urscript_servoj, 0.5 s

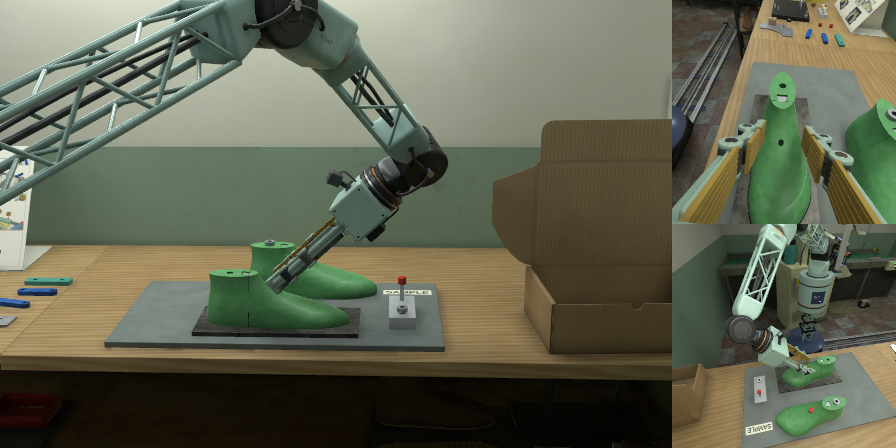R joints 37 66 65 39 81 41, 848 -346 111, 5 73 -68, 100 -8 -1, 57. Torso joints 220. Base. Camera -767 -541 662, 96 6 -27, 6 -100 -1
servoj([0.6374, 1.1590, 1.1291, 0.6743, 1.4213, 0.7082])
rq_move(172)
set_torso([0.220])
set_base([0.000, 0.000, 0.0000])

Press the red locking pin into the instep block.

servoj([0.7212, 1.0790, 1.2681, 0.8570, 1.2436, 0.8131])
rq_move(197)
set_base([0.000, 0.000, -0.0002])
